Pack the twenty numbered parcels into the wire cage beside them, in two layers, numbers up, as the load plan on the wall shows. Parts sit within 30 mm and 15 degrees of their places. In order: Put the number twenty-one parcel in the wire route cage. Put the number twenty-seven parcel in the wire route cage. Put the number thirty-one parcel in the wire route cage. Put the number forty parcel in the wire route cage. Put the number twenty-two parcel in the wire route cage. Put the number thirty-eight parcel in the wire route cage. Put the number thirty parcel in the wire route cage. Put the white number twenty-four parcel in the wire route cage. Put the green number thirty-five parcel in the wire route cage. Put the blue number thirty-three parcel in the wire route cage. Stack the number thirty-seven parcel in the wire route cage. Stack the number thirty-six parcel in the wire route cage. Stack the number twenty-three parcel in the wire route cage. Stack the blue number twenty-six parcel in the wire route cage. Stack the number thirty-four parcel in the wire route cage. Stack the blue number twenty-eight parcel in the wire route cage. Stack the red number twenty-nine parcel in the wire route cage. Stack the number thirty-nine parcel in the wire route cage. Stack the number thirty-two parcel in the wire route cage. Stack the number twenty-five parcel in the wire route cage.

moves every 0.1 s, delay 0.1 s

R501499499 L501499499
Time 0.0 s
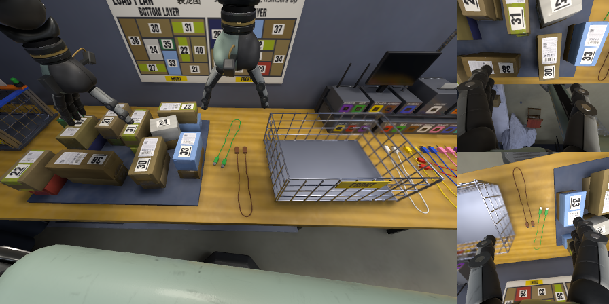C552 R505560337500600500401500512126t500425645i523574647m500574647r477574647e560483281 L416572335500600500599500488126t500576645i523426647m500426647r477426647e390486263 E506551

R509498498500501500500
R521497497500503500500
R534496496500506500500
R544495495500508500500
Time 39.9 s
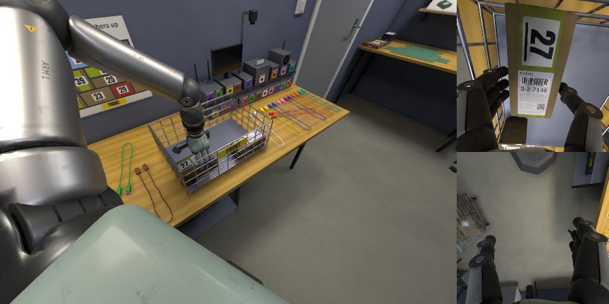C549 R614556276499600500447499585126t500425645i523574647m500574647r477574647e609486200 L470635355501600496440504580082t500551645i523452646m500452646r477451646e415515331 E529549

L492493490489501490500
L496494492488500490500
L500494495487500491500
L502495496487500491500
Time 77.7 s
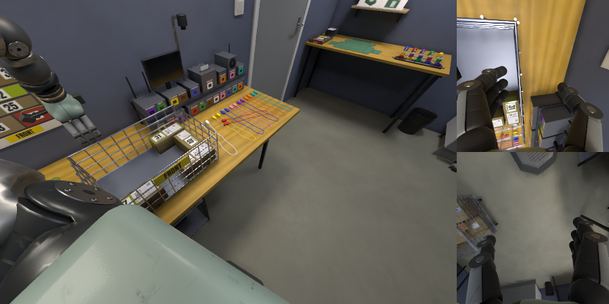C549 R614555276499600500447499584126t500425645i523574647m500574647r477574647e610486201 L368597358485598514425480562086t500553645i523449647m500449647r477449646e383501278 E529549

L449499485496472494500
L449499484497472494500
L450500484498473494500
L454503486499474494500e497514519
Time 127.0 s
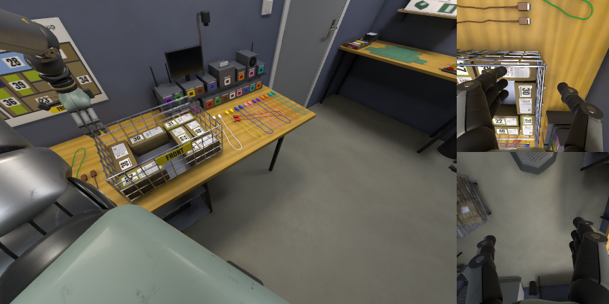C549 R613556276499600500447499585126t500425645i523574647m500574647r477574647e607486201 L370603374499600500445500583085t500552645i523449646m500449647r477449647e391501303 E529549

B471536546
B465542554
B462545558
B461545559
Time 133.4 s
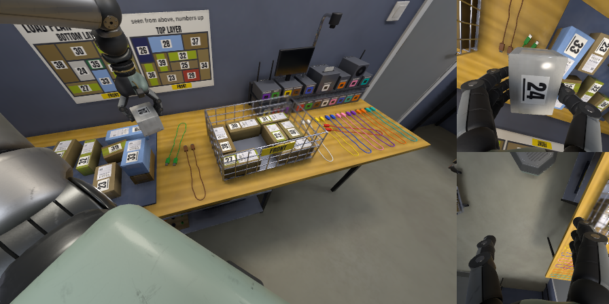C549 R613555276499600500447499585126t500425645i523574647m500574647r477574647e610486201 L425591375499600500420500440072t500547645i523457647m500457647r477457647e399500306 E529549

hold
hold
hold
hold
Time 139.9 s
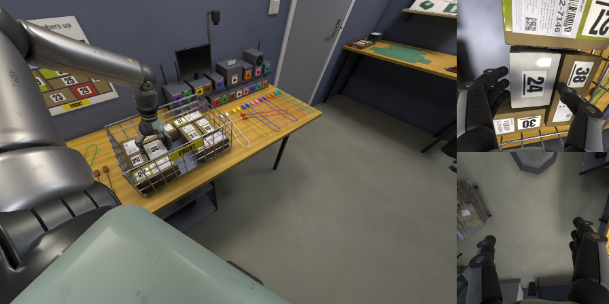C549 R614555276499600500447499584126t500425645i523574647m500574647r477574647e610486201 L421632370484598488421481442081t500551645i523451647m500451647r477451647e404516324 E529549

L500499499
L501499500
hold
hold
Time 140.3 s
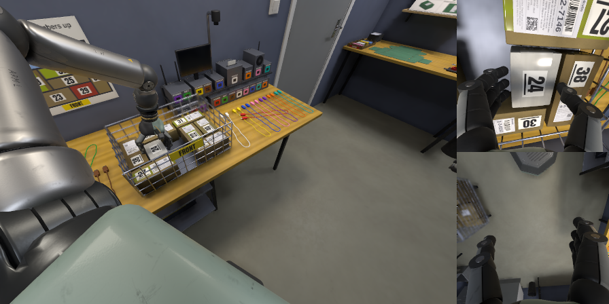C549 R614555276499600500447499584126t500425645i523574647m500574647r477574647e610486201 L421632371484598489421481442082t500551645i523451647m500451647r477451647e404516325 E529549

hold
L502496500t500498500
L505491502t500495500i500504500m500503500r500504500
L506484503t500492500i500507500m500507500r500508500
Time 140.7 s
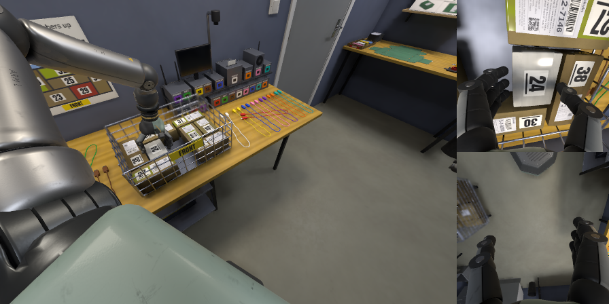C549 R614555276499600500447499585126t500425645i523574647m500574647r477574647e610486201 L422631371485598489421481442080t500549645i523452647m500452647r477452647e405515325 E529549

L504479502t500489500i500510500m500510500r500511500
L499470501501501500500t500501500i500501500m500500499r500501500e503483491
L492462499501502499500t500496500i500502500m500501500r500501500
L480460499501504498500t500503500i500502500m500502500r500502500
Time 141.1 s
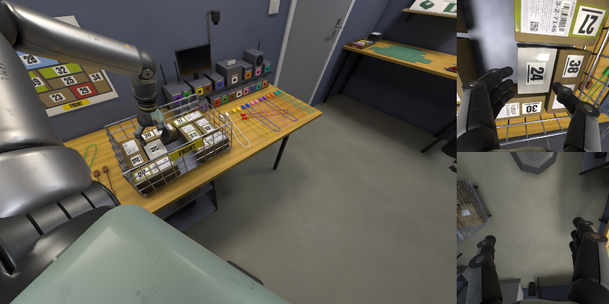C549 R613555276499600500447499584126t500425645i523574647m500574647r477574647e610486200 L421618372485598490420482443070t500544645i523458647m500457647r477458647e405509320 E529549

L467462501501507498500t500498500i500505500m500505500r500505500
L458469502501508498500t500495500m500505500
L454475502502508498500t500495500i500503500m500504500
L452480502502509498500t500499500i500501500m500501500r500501500
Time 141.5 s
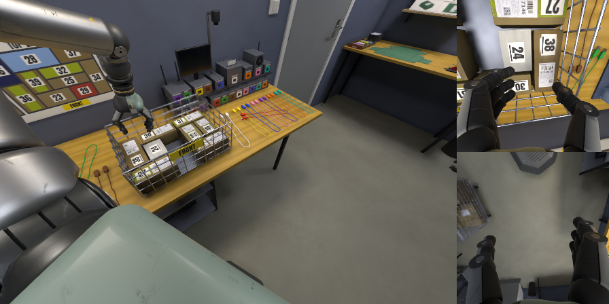C549 R614555276499600500447499585126t500425645i523574647m500574647r477574647e610486201 L405605374488599494413486452061t500541645i523462647m500462647r477462647e398504310 E529549

L450482503501509497500t500495499i500504499m500504499r500504499
L449485503501509497500t500499500i500501500m500501500r500501500
L449489503502509498500t500496500i500502500m500502500r500502500e498498495
L448492503502509498500t500499500i500499500m500499500r500499500
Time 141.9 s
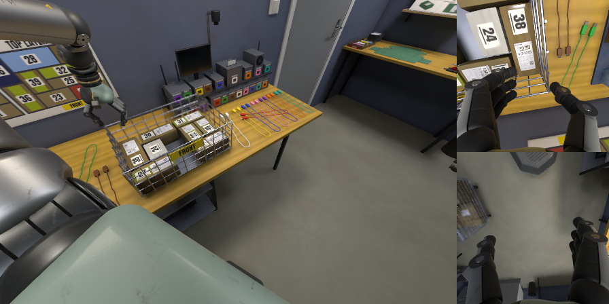C549 R614555276499600500447499584126t500425645i523574647m500574647r477574647e610486201 L383599376493600497407492465057t500539645i523464647m500464646r477464646e395503305 E529549

L448493502501509498500r500499500
L448496502501509497500t500501500
L449498503501509497500
L452503503501508498500
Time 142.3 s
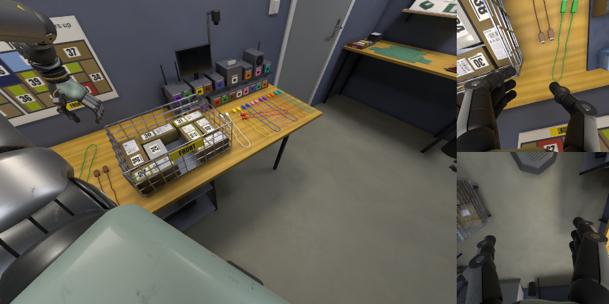C549 R614555276499600500447499584126t500425645i523574647m500574647r477574647e610486201 L360597378497600499403497478057t500538645i523463646m500463646r477464646e395507309 E529549

L459509502501507498500
L471513501501506499500
L484513500501504499500
L493507499
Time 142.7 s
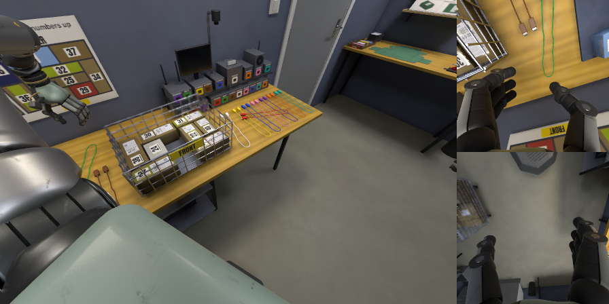C549 R614555276499600500447499584126t500425645i523574647m500574647r477574647e610486200 L346603379501600500401501486058t500538645i523463646m500463646r477464646e394516314 E529549

L499501498
hold
hold
hold
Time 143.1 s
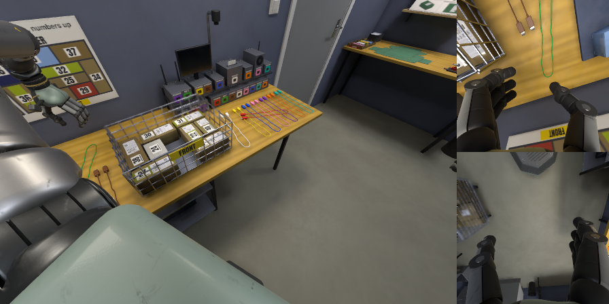C549 R614555276499600500447499585126t500425645i523574647m500574647r477574647e610486201 L346603379500600500401500486058t500538645i523463646m500463646r477464646e393516315 E529549

B498504504
B493512511
L498500499500501500500 B487522519
B482530526
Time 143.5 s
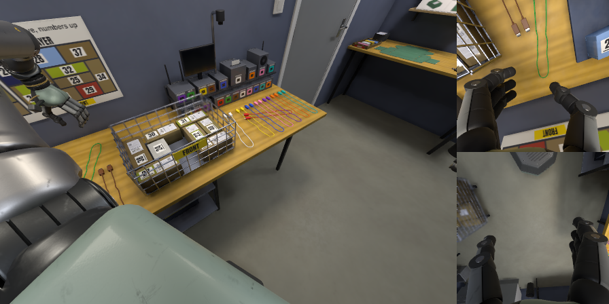C549 R613556276499600500447499584126t500425645i523574647m500574647r477574647e608486200 L345602379500600500401500487058t500538645i523463646m500463646r477464646e391516315 E529549

B478537533
B474544540
B470549545
B467553548
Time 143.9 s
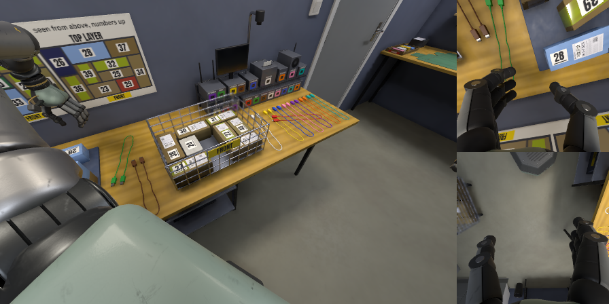C549 R613555276499600500447499584126t500425645i523574647m500574647r477574647e609486200 L345603379500600500401500487058t500538645i523463646m500463646r477464646e392516314 E529549

B466554550
B465556552
B464557553
L501498498 B466555550
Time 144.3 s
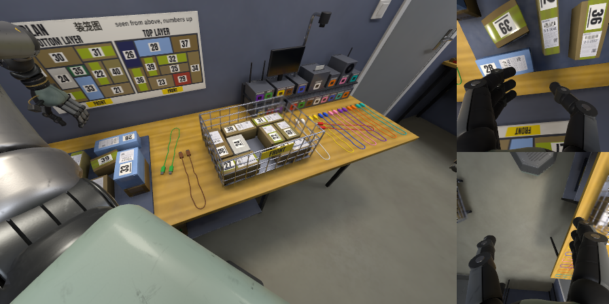C549 R614555276499600500447499584126t500425645i523574647m500574647r477574647e610486200 L346603379500600500401500487058t500538645i523463646m500463646r477464646e393516314 E529549

B468553549
B470549546
B473543540
B477538534
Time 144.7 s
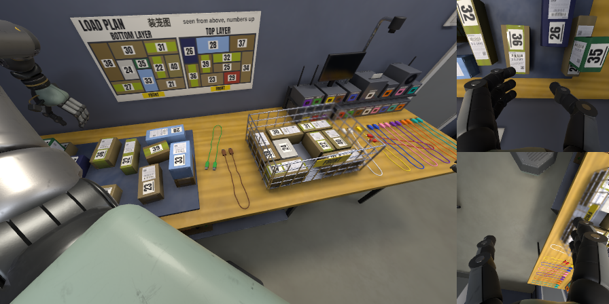C549 R614555276500600500447500585126t500425645i523574647m500574647r477574647e611486200 L346604379501600500401501487058t500538645i523463646m500463646r477464646e394516314 E529549

B482531528
B487523521
B492514513
hold
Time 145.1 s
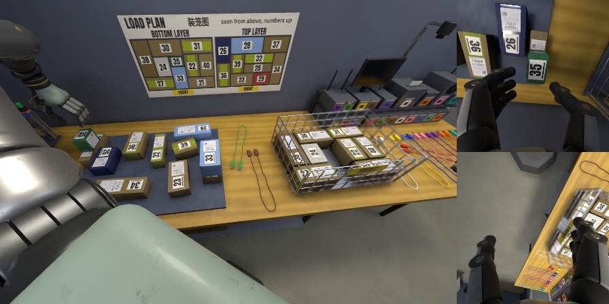C549 R615555276500600500447500585126t500425645i523574647m500574647r477574647e612486201 L347604379501600500401501487058t500538645i523463646m500463646r477464646e395516315 E529549

hold
hold
hold
hold
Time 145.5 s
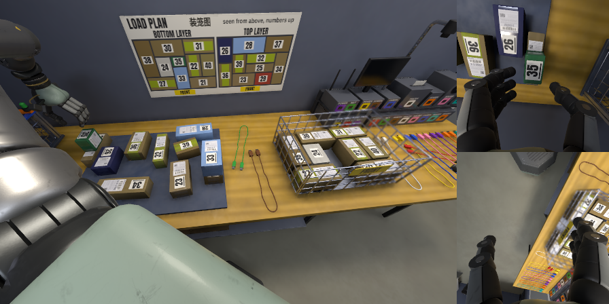C549 R614555276499600500447499585126t500425645i523574647m500574647r477574647e609486201 L346602379500600500401500487058t500538645i523463646m500463646r477464646e393516315 E529549

hold
hold
hold
hold
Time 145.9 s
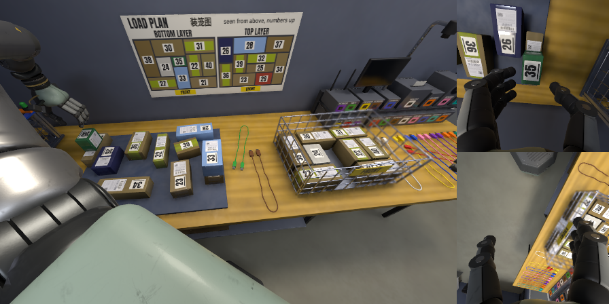C549 R614555276499600500446499584126t500425645i523574647m500574647r477574647e610486201 L346603379500600500401500487058t500538645i523463646m500463646r477464646e394516315 E529549

hold
L502508498
L503518499500501500500
L502526499
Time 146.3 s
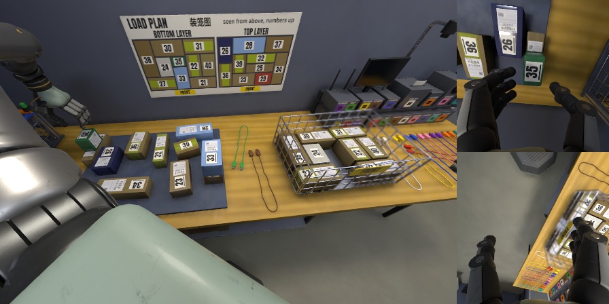C549 R614555276499600500447499585126t500425645i523574647m500574647r477574647e610486201 L346607379500600500401500488058t500538645i523463646m500463646r477464646e392518315 E529549

L501528499
L502526499
L501522498
L501516498
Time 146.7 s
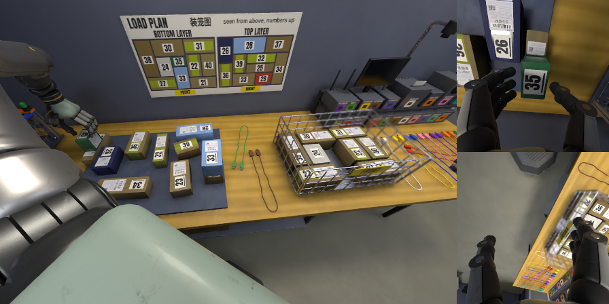C549 R614555276499600500447499584126t500425645i523574647m500574647r477574647e610486201 L347619379500600500401500488058t500538645i523463646m500463646r477464646e390524315 E529549

L501511499
L500506498
L500501498
hold
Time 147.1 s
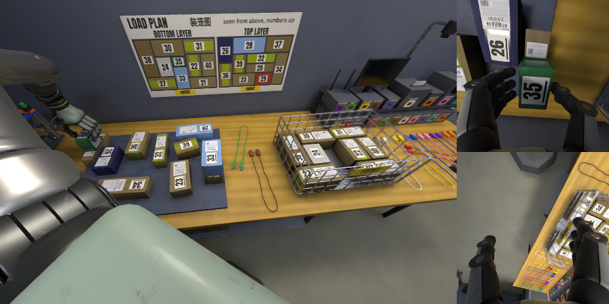C549 R614555276499600500447499585126t500425645i523574647m500574647r477574647e610486201 L347623379500600500401500488058t500538645i523463646m500463646r477464646e389525316 E529549

hold
hold
hold
L500498498
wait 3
Lt500497500i500503500m500503500r500503500
Lt500493500i500507500m500507500r500507500
Lt500490500i500510500m500510500r500510500
Lt500498500i500501500m500501500r500501500
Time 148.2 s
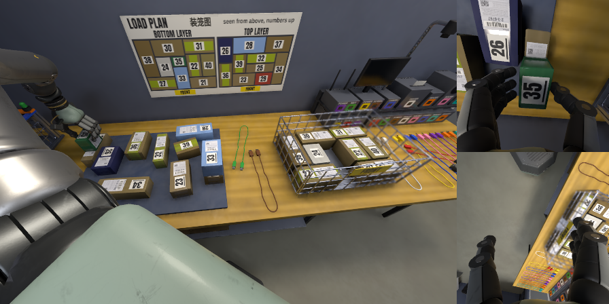C549 R614555276499600500447499584126t500425645i523574647m500574647r477574647e610486201 L347623379500600500401500488051t500535645i523467646m500467646r477467647e389525315 E529549

Lt500494499i500502500m500502500r500502500
Lt500489497i500504499m500503499r500504499
Lt500485497i500507499m500507499r500507499
Lt500487497
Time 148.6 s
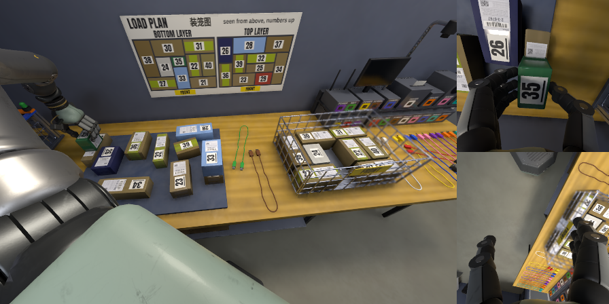C549 R614555276499600500447499584126t500425645i523574647m500574647r477574647e610486201 L347623379500600500401500488045t500532645i523469647m500469646r477469647e389525315 E529549

L502491498t500487497i500509498m500508499r500509498
L503478498500498500500t500487497m500508499r500510498
L510467499501493501500
L522463498501485500500
